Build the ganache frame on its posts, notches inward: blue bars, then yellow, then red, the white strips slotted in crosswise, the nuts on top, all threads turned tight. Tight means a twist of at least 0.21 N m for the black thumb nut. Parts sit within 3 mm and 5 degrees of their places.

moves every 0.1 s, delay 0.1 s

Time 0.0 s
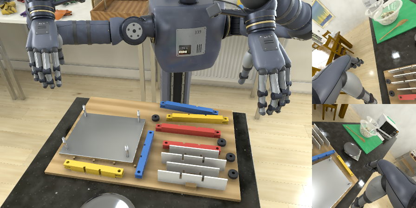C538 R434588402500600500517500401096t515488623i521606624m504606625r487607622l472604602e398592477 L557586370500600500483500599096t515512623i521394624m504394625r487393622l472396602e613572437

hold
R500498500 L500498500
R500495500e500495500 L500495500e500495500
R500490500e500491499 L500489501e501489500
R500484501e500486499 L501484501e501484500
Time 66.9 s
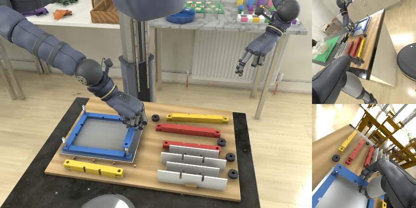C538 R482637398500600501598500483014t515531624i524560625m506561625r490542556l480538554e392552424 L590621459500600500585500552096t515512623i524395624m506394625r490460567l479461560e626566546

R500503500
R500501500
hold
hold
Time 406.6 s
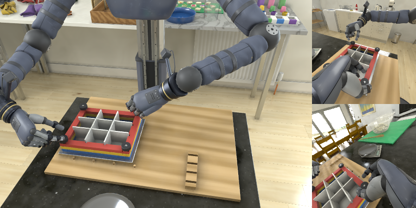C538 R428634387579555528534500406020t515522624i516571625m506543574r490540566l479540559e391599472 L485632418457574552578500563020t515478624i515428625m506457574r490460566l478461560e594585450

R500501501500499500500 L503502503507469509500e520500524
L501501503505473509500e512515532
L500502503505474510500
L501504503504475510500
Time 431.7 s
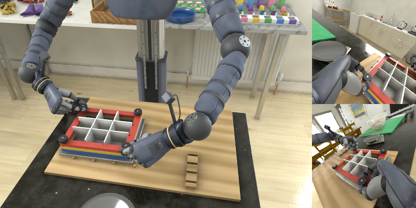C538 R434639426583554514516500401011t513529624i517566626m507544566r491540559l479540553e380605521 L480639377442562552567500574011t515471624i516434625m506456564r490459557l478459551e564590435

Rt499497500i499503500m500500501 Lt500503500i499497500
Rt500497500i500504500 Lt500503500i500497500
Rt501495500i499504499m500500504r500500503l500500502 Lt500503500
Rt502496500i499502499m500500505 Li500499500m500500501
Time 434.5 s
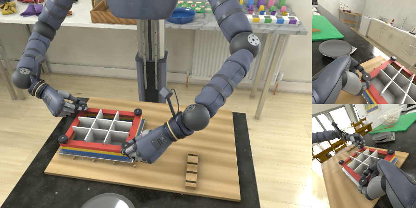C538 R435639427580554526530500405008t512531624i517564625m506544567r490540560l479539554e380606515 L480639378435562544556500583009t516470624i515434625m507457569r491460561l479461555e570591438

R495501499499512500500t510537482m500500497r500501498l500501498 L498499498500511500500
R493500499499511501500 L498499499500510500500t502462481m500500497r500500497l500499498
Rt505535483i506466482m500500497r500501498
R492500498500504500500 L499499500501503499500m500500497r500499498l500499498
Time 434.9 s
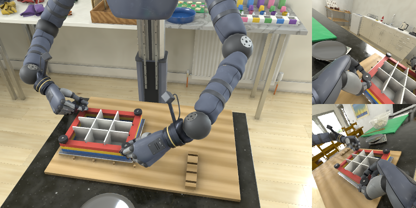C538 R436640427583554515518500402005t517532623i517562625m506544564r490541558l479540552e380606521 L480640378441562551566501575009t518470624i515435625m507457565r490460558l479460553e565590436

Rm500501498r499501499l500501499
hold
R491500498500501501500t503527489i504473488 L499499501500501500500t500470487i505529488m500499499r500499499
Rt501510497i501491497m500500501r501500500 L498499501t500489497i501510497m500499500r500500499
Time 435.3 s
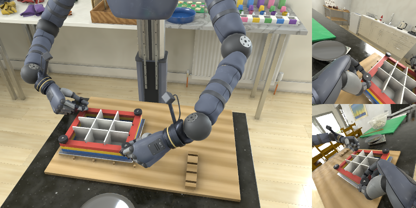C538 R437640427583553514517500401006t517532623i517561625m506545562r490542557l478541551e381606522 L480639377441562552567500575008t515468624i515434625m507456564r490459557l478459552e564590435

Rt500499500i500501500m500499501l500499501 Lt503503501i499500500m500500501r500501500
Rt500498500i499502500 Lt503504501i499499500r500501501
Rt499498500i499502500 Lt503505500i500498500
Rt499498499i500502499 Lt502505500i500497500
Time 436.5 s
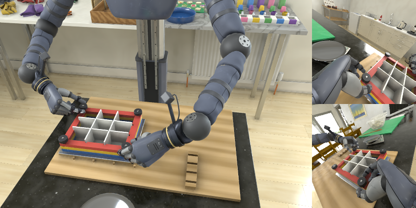C538 R434640426583554514516500401021t515521624i515573625m506543574r490540564l479538558e380605522 L480639378442562553567500574022t515479625i515428625m506457573r490459565l479462558e564590435

Rr500500502
Rl500501501 Ll500499501
hold
R500499500t500490500i500509500l500500501 L500498500t500508500i500492500
R500496500t500488500i500512500 L500496500t500512500i500488500
R499492500500500501500 L501492501
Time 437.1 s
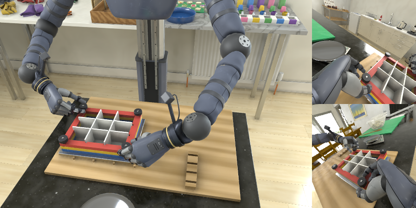C538 R434639426583554514516500401028t515517624i515577625m506543574r490540566l479539559e380605522 L480639378442562553567500574027t515483625i515424625m506457574r490459566l479461559e564590435

R496487500500499502500 L504487502499500499500m500500501
R490482500499498504500 L510482505497501497500t500502500
R483477501498497506500 L516478508496503495500e528484501
R476475501498496509500 L522475512494504493500e534479502
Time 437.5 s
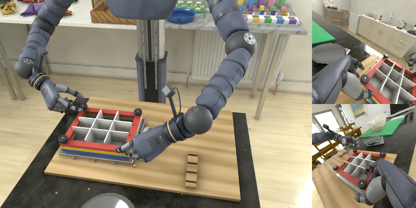C538 R431633426580558515518500402039t515510624i515584625m506543574r490540566l479539559e375601521 L482633379444565551568500573039t515491625i515416625m506457574r490459566l479461559e572586435

R469474501498494512500 L528474515492504492500e539477506
R468476501497494513500 L529476517492505492500
R471479501497494511500 L526480515493505493500
R478484501498495508500 L520485512495504494500
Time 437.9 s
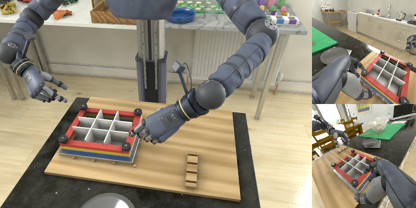C538 R418623427568571518526500403039t515509624i515584625m506543574r490540566l479539559e366590520 L494623385455576547572500569040t515491625i515416625m506457574r490459566l479461559e587577438

R484489500498497506500 L514490507496502496500
R491495500 L507494504498501498500
hold
R499500500500500501500
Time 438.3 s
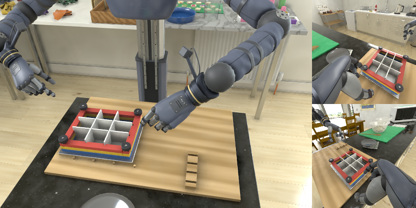C538 R412619427562576519529500404039t515509624i515584625m506543574r490540566l479539559e363587519 L499619388460581543574500567040t515491625i515416625m506457574r490459566l479461559e592574440

R500500500
hold
hold
hold
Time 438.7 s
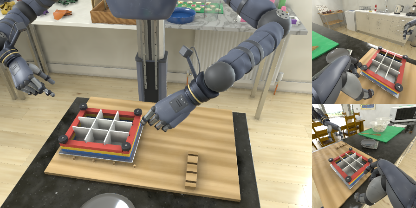C538 R412619427561577519529500404039t515509624i515584625m506543574r490540566l479539559e363587519 L499619388461581544574500567040t515491625i515416625m506457574r490459566l479461559e591574440

hold
hold
hold
hold
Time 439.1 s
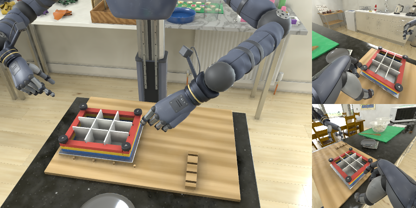C538 R412619427561577519529500404039t515509624i515584625m506543574r490540566l479539559e363587519 L499619388461581544574500567040t515491625i515416625m506457574r490459566l479461559e591574440

hold
hold
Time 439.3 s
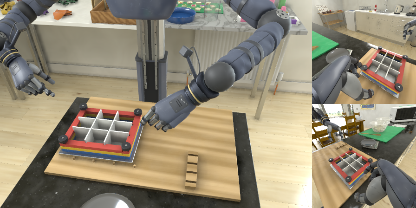C538 R412619427561577519529500404039t515509624i515584625m506543574r490540566l479539559e363587519 L499619388461581544574500567040t515491625i515416625m506457574r490459566l479461559e591574440

hold
hold
L501500500
done
